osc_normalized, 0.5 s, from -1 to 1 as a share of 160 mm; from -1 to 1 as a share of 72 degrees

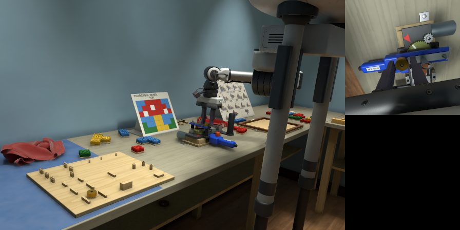R 561 -77 107, 0 1 -100, 99 13 0, 31. Base. Camera -254 925 397, 71 -68 -20, -68 -73 7

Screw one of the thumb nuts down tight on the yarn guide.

[-0.001, 0.001, -0.002, 0.000, -0.001, 0.786, 0.43, 0.000, 0.000, 0.000]
